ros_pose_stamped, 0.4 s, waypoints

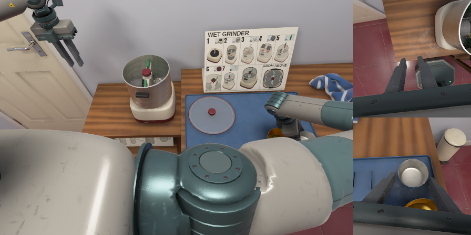R 386 -692 36, -15 -63 -77, -97 23 0, 82. L 623 245 286, 0 0 -100, 0 -100 0, 29. Base. Camera 26 -210 767, 55 6 -83, 1 -100 -6
right_pose: {position: {x: 0.3857, y: -0.6915, z: 0.0361}, orientation: {x: 0.584, y: -0.736, z: 0.213, w: 0.268}}
right_gripper: {position: 0.0822}
left_pose: {position: {x: 0.6230, y: 0.2448, z: 0.2860}, orientation: {x: -1.000, y: -0.001, z: 0.001, w: 0.000}}
left_gripper: {position: 0.0287}
base: {forward: 0.0000, left: 0.0000, turn_left: 0.000}

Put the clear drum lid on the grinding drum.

right_pose: {position: {x: 0.4119, y: -0.6268, z: 0.0913}, orientation: {x: 0.602, y: -0.748, z: 0.174, w: 0.219}}
right_gripper: {position: 0.0751}
left_pose: {position: {x: 0.6228, y: 0.2449, z: 0.2861}, orientation: {x: -1.000, y: -0.001, z: 0.001, w: -0.001}}
base: {forward: -0.0001, left: 0.0000, turn_left: 0.000}
